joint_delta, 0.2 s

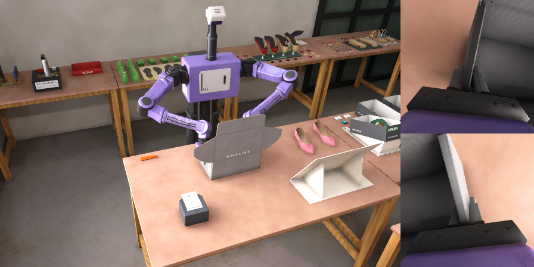R joints 73 50 82 113 35 83 44, 468 -166 64, 23 1 -97, 4 -100 0, 14. L joints 94 39 58 115 44 73 69, 450 130 69, 25 2 -97, 7 -100 -1, 22. Torso joints 790. Base. Camera 1868 -647 1255, -79 25 -56, 30 96 1

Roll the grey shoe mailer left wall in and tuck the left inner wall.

R489501494496477482515496 L489507491493484481501499 T498
